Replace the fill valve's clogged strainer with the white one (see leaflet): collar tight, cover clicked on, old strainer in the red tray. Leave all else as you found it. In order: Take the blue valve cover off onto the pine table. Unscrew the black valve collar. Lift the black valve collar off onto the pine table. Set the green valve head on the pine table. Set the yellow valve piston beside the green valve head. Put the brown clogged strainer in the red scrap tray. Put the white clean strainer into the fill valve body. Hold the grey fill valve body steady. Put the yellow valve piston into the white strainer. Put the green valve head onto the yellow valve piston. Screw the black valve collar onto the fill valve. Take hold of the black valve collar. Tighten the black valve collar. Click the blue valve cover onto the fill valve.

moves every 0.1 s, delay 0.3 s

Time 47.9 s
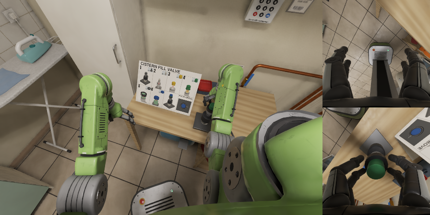C556 R572663359500600500469500595055t518465647i518536647m482536646r482465646e551623288 L447644325500600500596500528126t518574647i518426647m482426647r482574647e447609253

hold
R499499499500501500500t500503500i500497500m500497500r500502500
R499499499500502500500t500505500i500495500m500495500r500505500
Rt500505500i500495500
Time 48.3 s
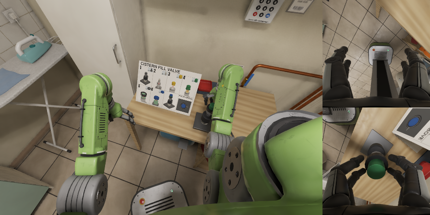C556 R572663359500600500473500596055t518465647i518536647m482536646r482465646e551623288 L447644325500600500596500528126t518574647i518426647m482426647r482574647e447609253

Rt500505500i500495500m500495500r500505500
Rt500505500i500495500m500495500r500505500
R500499499500496500500i500495500m500495500
R500499499500475500500t500507498i500491498m500491498r500509498
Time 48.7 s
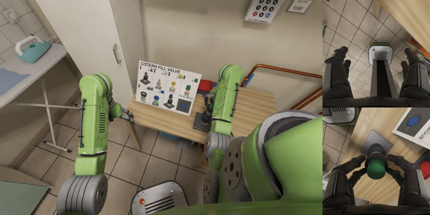C556 R572663359500600500475500597048t518469647i518532647m482532646r482468646e551624288 L447644325500600500596500528126t518574647i518426647m482426647r482574647e447609253

R500499499500453500500t500518494i500475492m500475492r500525492
R499499499500443500500t500527489i500463484m500463484r500537484
R499499499501442500500t500523491i500469487m500467487r500533487
R499499499501441500500t499519493i500474490m500472490r500529490
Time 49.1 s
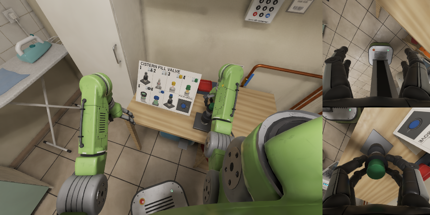C556 R572663359499600500461500592041t518472647i518529647m482530647r482471647e551623288 L447644325500600500596500528126t518574647i518426647m482426647r482574647e447609253

R499498499500441500500t499516495i500478492m500475492r500526492
R499498500500441500500t499514495i500480493m500477492r500523492
R499498500500441500500t499514496i500481494m500479493r500522493
R499498499500441500500t499513496i500482494m500480494
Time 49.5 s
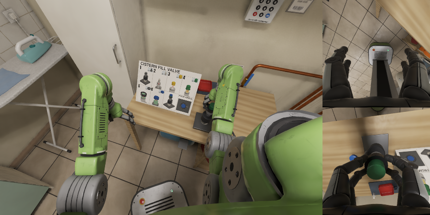C556 R572663359500600500405500530035t519475646i518526646m482528646r482472646e551619287 L447644325500600500596500528126t518574647i518426647m482426647r482574647e447609253

R498498499500441500500r500521494
R498499499500441500500
R498498499501441500500
R498498499500441500500
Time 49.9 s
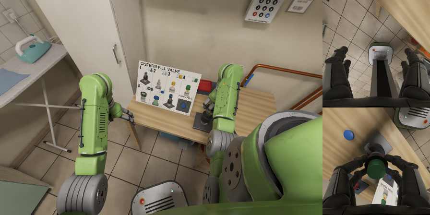C556 R573663359500600499416499445036t519474646i518526646m482528646r482472646e551615287 L447644325500600500596500528126t518574647i518426647m482426647r482574647e447609253

R498498499500441500500e500495500
R497497499500441500500e500499500
R497496498500441500500
R497496498500441500500e500498501
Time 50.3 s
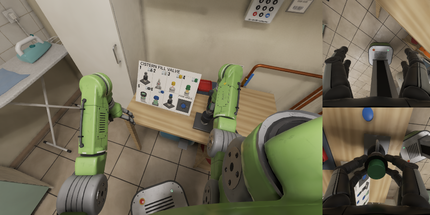C556 R573663359500600499501499400037t519474646i518526646m482528646r482472646e550611286 L447644325500600500596500528126t518574647i518426647m482426647r482574647e446609253

R498495498500441500500e500501501
R498495497500441500500e500501501
R498496497500445500500e500497501
R498496497500465500500
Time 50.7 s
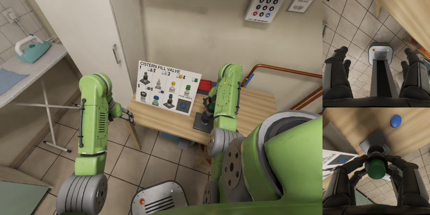C556 R572662358500600500578500437037t519474646i518526646m482528646r482472646e550610285 L447643325500600500596500528126t518574647i518426647m482426647r482574647e446608252

hold
hold
hold
R499493498500502500500
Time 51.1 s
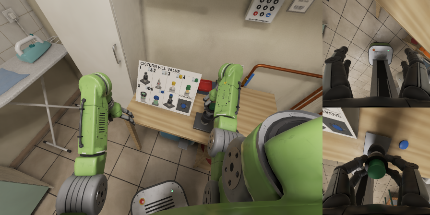C556 R572662358500600500600500496037t519474646i518526646m482528646r482472646e550609285 L447644325500600500596500528126t518574647i518426647m482426647r482574647e447609252

R499486498500505500500e501498503
R499480498500516500500t499510497i501485496m501483495r501518495e501499505
R501476498500526500500t499508498i501489497m501486496r501515496e502496505
R507475496500524500500t499509498i501488497m501485496r501516496e504493504
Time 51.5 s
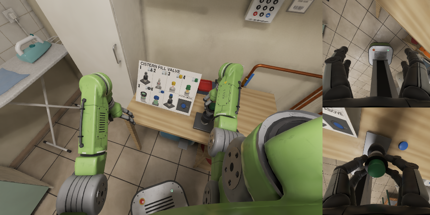C556 R572661359500600500600500495037t519474646i518526646m482528646r482472646e550609285 L447644325500600500596500528126t518574647i518426647m482426647r482574647e447609252

R516479492500516500500t500511497i501484496m501481495r501519495e506494502
R531491483500511500500t500510497i501486496m501483495r501517495e509500496 Le500499501
R542504475499508500500t500509498i501487497m501484496r501516496e512505491 Le500498500
R545517472499507500500i501488497m501485496r501516496
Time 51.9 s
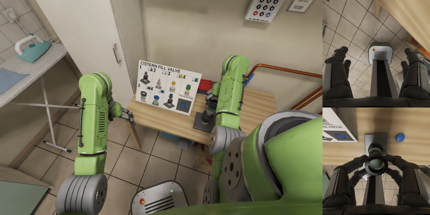C556 R575650358501600501593500464037t518474646i518527646m482529646r482472646e552606286 L447643325500600500596500528126t518574647i518426647m482426647r482574647e447608253

R541529471500508500500t499510497i501485496m501483495r501518495
R535539473500509500500t499511496i501483495m501481494r501520494
R528545476500509499500t499512496i501482494m501479493r501521493
R521550481500509499500i501482495m501480494r501521494
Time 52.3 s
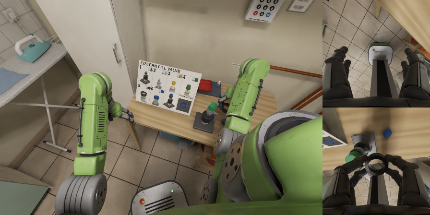C556 R589652349500600500589500454037t519474646i518527646m482529646r482472646e555609283 L447643325500600500596500528126t518574647i518426647m482426647r482574647e447608253

R515554484500509499500t499513496i501481494m501479493r501522493
R511556488500508499500i501481494m501478493r501523492
R507555492501507499500i501481494m501478493r501523492
R503548495501506499500i501481494m501478493r501523493
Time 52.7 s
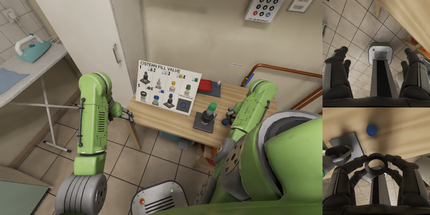C556 R603674338499600500581500441037t519474646i518526646m482528646r482472646e558622277 L447643325500600500596500528126t518574647i518426647m482426647r482574647e447608253

R501539497501504499500i501481494m501478493r501522493
R499528499501502499500
R499520500
R499513500
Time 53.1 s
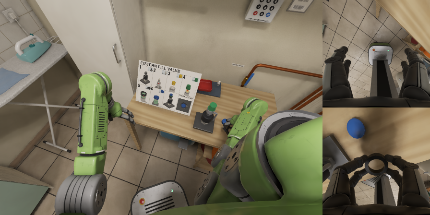C556 R606697335499600499574500433036t518474646i518526646m482529646r482472646e558629276 L447643325500600500596500528126t518574647i518426647m482426647r482574647e446608253

R499509499
R499504499t500511497i501484496m501481495r501519495
Rt500508498i501488497m501485496r501515496
Rt500510497i501485496m501482495r501518495
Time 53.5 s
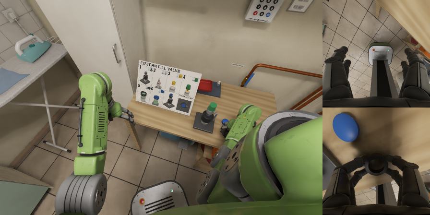C556 R606705335500600499574500432036t518474646i518526646m482529646r482472646e558631276 L447643325500600500596500528126t518574647i518426647m482426647r482574647e447608253

Rt499512497i501483495m501480494r501521494
Rt499510497i501486496m501483495r501517495
R499500499t500503499i500495499m500494499r500506499
R499499499t500499500i500501500m500501500r500499500
Rt500498500i500501500m500501500r500499500
Rt500498500i500502500m500502500r500498500
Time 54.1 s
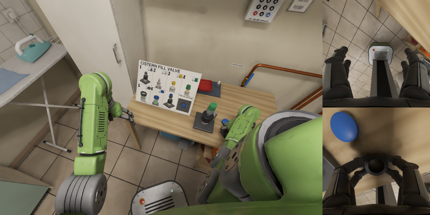C556 R606705335500600500574500432038t519474646i518527646m482529646r482472646e558631276 L447643325500600500596500528126t518574647i518426647m482426647r482574647e447608253

Rt500498500i500502500m500502500r500498500
R499498499t500493500i500506500m500505500r500494500
R499491499t500493500i500507500m500506500r500494500
R500482499m500504500r500496500
R500472499500499500500
R499464500500498500500
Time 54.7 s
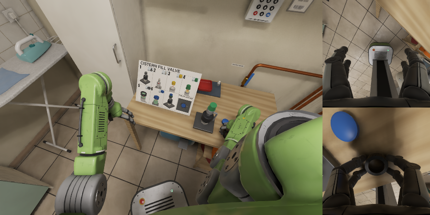C556 R606704335500600500574500432051t519467646i518533646m482534646r482466646e558631276 L447643325500600500596500528126t518574647i518426647m482426647r482574647e447608253

R496454502500496500500
R494446504499494500500
R491443508499493500500
R487444511499493501500
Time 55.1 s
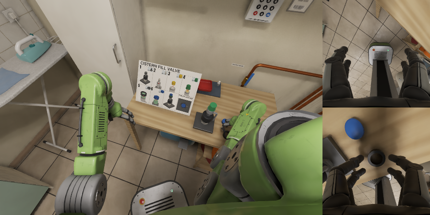C556 R606692335500600501575500434056t519465646i518536646m482536646r482464646e557629275 L447643325500600500596500528126t518574647i518426647m482426647r482574647e447608253

R483446515499493501500
R477448518500493501500
R471454521500493500500
R465460524499493500500
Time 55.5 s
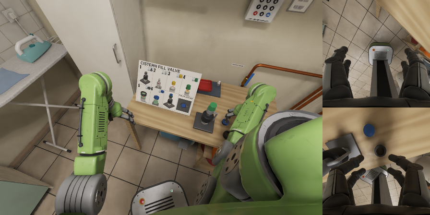C556 R601666341501600500582500443056t519465646i518536646m482536646r482464646e557618278 L447643325500600500596500528126t518574647i518426647m482426647r482574647e447608253

R459469526499493501500
R457479524500494501500
R462491519500495501500
R471499514
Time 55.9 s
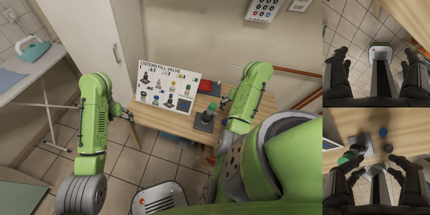C556 R586649351501600500588499452056t519465646i518536646m482536646r482464646e555608284 L447643325500600500596500528126t518574647i518426647m482426647r482574647e447608253

R481504507500498501500
R489505503
R495505501
R498503500501500500500
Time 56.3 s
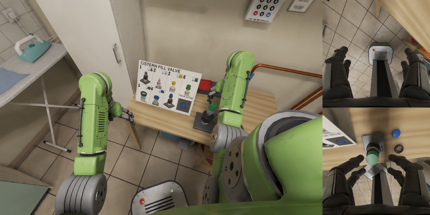C556 R574647358500600499590499457056t519465646i518536646m482536646r482464646e552607288 L447643325500600500596500528126t518574647i518426647m482426647r482574647e447608252

hold
hold
hold
R500506498t500505500i500495500m500495500r500505500
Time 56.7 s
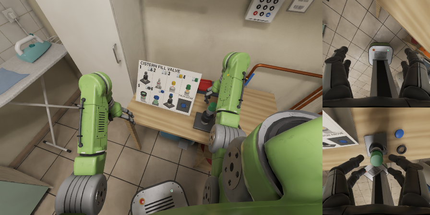C556 R572649359500600500590500457056t519465646i518536646m482536646r482464646e551608288 L447643325500600500596500528126t518574647i518426647m482426647r482574647e447608253

R500513498t500511500i500489500m500489500r500511500
R500515498t500511500i500488500m500488500r500512500
R500513498t500511500i500489500m500488500r500512500
R500510498t500511500i500489500m500489500r500511500
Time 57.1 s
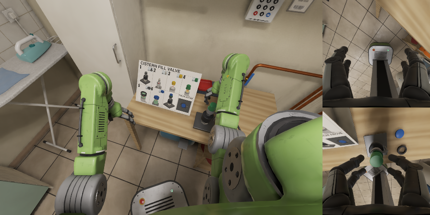C556 R572652359500600500590500457048t519469646i518532646m482532646r482468646e551610287 L447643325500600500596500528126t518574647i518426647m482426647r482574647e447608253

R500507499t500511500i500489500m500489500r500511500
R499503499t500501500i500497500m500497500r500503500
Rt500504498i500493497m500492497r500507497
Rt499508496i500487494m500486494r500513494
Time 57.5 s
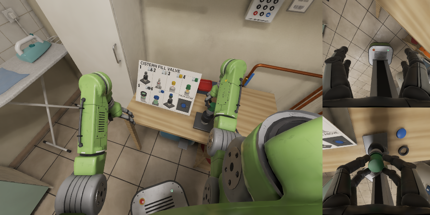C556 R573657358500600500590500457020t519483646i518519646m482519647r482482646e551613287 L447643325500600500596500528126t518574647i518426647m482426647r482574647e447608253

Rt499510496i500486494m500485494r500515494
Ri500488496
R500498499t500508497
R500492499
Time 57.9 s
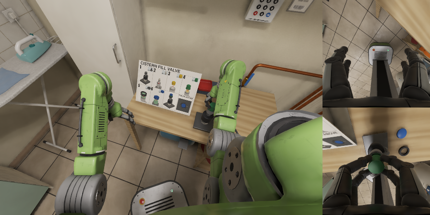C556 R572657358500600500590500457016t519484645i518516645m482516645r482484645e551614287 L447643325500600500596500528126t518574647i518426647m482426647r482574647e447608253

R499486499
R498482499
R495482498
R480488498500502500500
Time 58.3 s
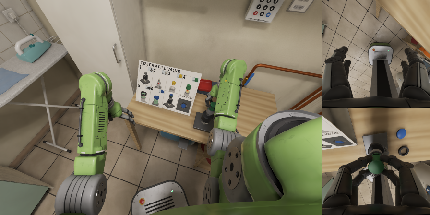C556 R572655358500600500590500457015t519485645i518516645m482516645r482484645e551612287 L447643325500600500596500528126t518574647i518426647m482426647r482574647e447608253

R465498499500504500500
R454512499500507500500
R450523499500508500500
R453533498500509500500
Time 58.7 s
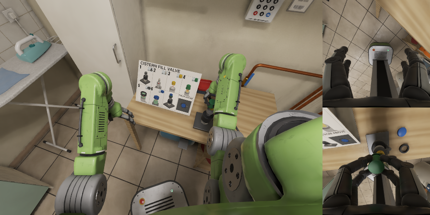C556 R567650358500600500589500455015t519485645i518516645m482516645r482484645e549609287 L447643325500600500596500528126t518574647i518426647m482426647r482574647e447608253

R458540499500510501500
R465547499500510501500
R472550499500510501500
R479553498501509501500
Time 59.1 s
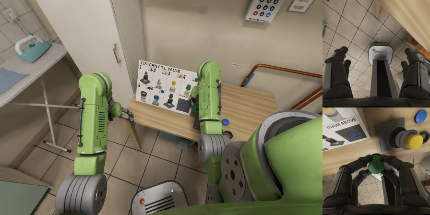C556 R545664359501600500582499443015t519485645i518516645m482516645r482484645e542620284 L447643325500600500596500528126t518574647i518426647m482426647r482574647e447608253

R485554499501508500500
R491547499501507500500e498512496
R497538499502505501500
R499529499
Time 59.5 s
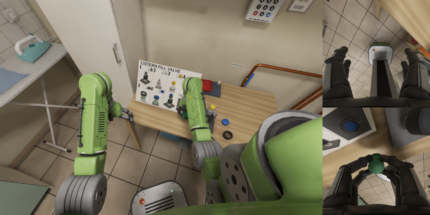C556 R535687359501600499573498432015t519485645i518516645m482516645r482484645e540631283 L447643325500600500596500528126t518574647i518426647m482426647r482574647e447608252

R500520499
R501513499
R501509499
R500504500
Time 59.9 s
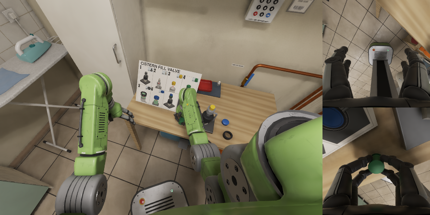C556 R533701359500600500570500429015t519485645i518516645m482516645r482484645e539634282 L447644325500600500596500528126t518574647i518426647m482426647r482574647e447608252

hold
hold
R501499499t499506498i500491497m500491497r500510497
Rt500502499i500497499m500497499r500503499
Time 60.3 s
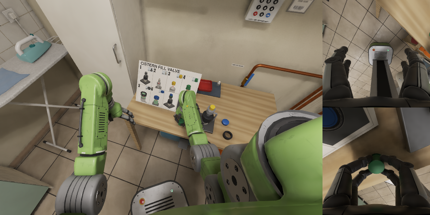C556 R534703359500600500570500429015t519485645i518516645m482516645r482484645e540635282 L447644325500600500596500528126t518574647i518426647m482426647r482574647e447608253

R500498499t500499500i500501500m500501500r500499500
Rt500499500i500501500m500501500r500499500
R500499499t500498500i500502500m500502500r500498500
R500498499t500498500i500502500m500502500r500498500
R500491499t500493500i500506500m500506500r500494500
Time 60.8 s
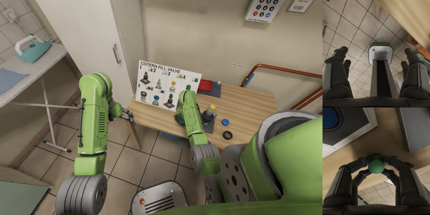C556 R534703359500600500570500429018t519484645i518517645m482517646r482483645e540635282 L447644325500600500596500528126t518574647i518426647m482426647r482574647e447608252

R500481499t499485500i500514500m500514500r500486500
R500472499500499500500t499482501i500518501m500518501r500482501
R502464499500497500500t499486501
R505453499499495500500
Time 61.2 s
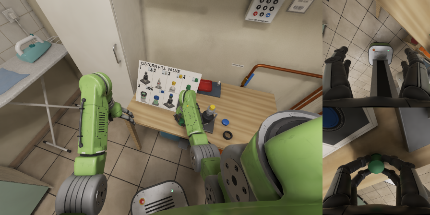C556 R534701359500600500570500429026t519479646i518521645m482521646r482479646e540634281 L447644325500600500596500528126t518574647i518426647m482426647r482574647e447608252

R509444498499492500500
R516441498499490499500
R524443497499490499500r500499500
R533448496499489500500
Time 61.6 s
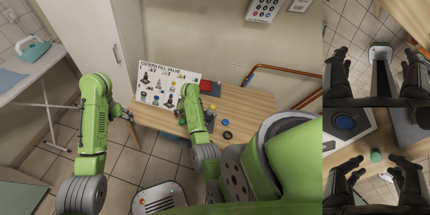C556 R535683358500600500574500433059t518463647i518537646m482537647r482463647e540628282 L447644325500600500596500528126t518574647i518426647m482426647r482574647e447608253

R541454495499489500500
R548465495499490500500
R550476495499491499500
R543488495499494499500
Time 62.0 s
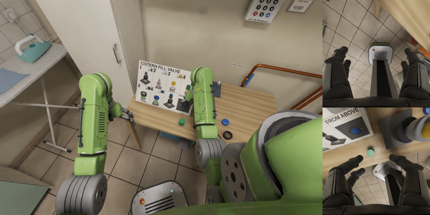C556 R545662357500600501583500444059t518462647i518538646m482537647r482463647e543620283 L447644325500600500596500528126t518574647i518426647m482426647r482574647e447608253

R532497496500496499500
R519502497
R510503498500499499500
R504502498
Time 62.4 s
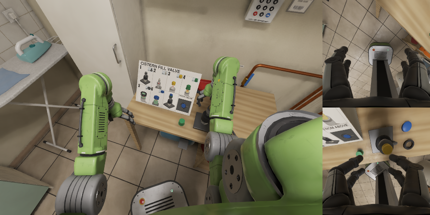C556 R566652355500600500589500455059t518462647i518538646m482537647r482462647e549611284 L447644325500600500596500528126t518574647i518426647m482426647r482574647e447608253

R502501498
R501501499500500500500
R500501499
hold
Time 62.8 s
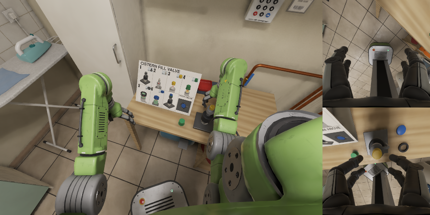C556 R570653355500600500590500457059t518462647i518538646m482537647r482462647e550611283 L447644325500600500596500528126t518574647i518426647m482426647r482574647e447608253

hold
hold
R500504498t500506500i500495500m500494500r500506500
R500510498t500511500i500489500m500489500r500511500
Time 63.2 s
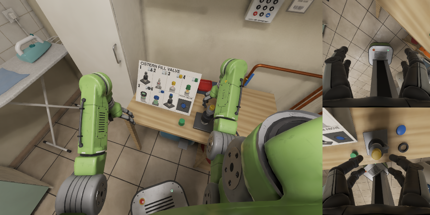C556 R570653355500600500590500457059t518462647i518538646m482537647r482462647e550612283 L447644325500600500596500528126t518574647i518426647m482426647r482574647e447608253

R500513498t500512500i500488500m500488500r500512500
R500511498t500512500i500488500m500488500r500512500
R500508498t500512500i500488500m500488500r500512500
R500505499t500511500i500488500m500488500r500512500
Rt500503499i500496499m500495499r500505499
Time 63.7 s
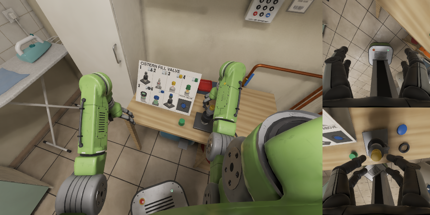C556 R571658355500600500590500457039t518473647i518528647m482527647r482472647e549615283 L447644325500600500596500528126t518574647i518426647m482426647r482574647e447608253

Rt500505497i500491497m500493497r500507497
Rt500509496i500486494m500490495r500509495
R500500499i500487495m500491496
R500498499t500510497i500487496m500493498r500507498
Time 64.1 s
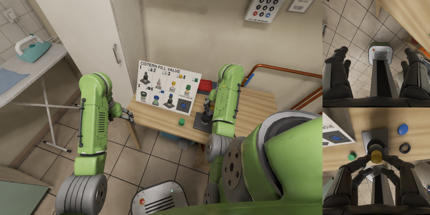C556 R571660355500600500590500457025t518481647i518521647m482516646r482483646e549616283 L447644325500600500596500528126t518574647i518426647m482426647r482574647e447608253

R500492499r500503500
R498486499i500487496m500499500
R490485501500501500500
R479489505500504500500
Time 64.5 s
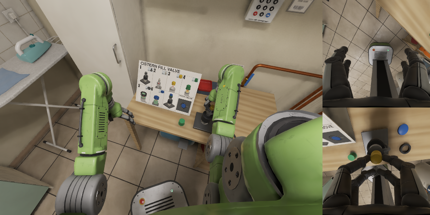C556 R571660354500600500590500457023t518482646i518520646m482507642r482492642e549615283 L447644325500600500596500528126t518574647i518426647m482426647r482574647e447608253

R464500509500508500500
R451510511500511500500
R445519509500514500500
R443523506500516500500
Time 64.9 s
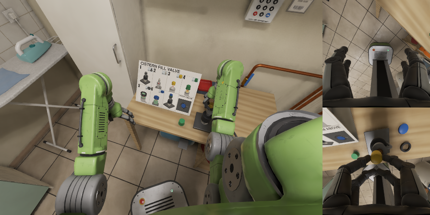C556 R567655356500600500589500454023t518482646i518520646m482507643r482492643e548613284 L447643325500600500596500528126t518574647i518426647m482426647r482574647e447608253

R444527502501517501500
R446530499501518501500
R449535496501518501500
R453539494501517501500
